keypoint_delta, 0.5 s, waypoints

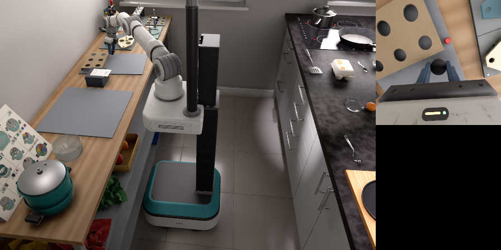R -548 1049 2010, -16 99 6, 37 0 93, 36. Base. Camera 1106, -1 66 75, 100 1 0

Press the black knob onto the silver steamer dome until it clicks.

R495442325514500532488500466 B500500500
